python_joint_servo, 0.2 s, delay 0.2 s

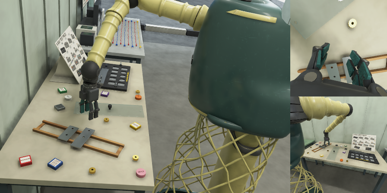R joints 99 11 52 101 -87 -53 29, 643 87 84, 0 0 -100, -84 55 0, 63. Torso joints 841. Base. Camera 232 1157 835, 12 -87 -48, -97 -20 13
arm.servo_j([1.723, 0.192, 0.907, 1.766, -1.527, -0.924, 0.512])
arm.gripper.move(0.063)
torso.move(0.841)
base.move(0.000, 0.000, 0.000)

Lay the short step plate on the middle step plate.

arm.servo_j([1.690, 0.062, 0.958, 1.692, -1.508, -0.960, 0.176])
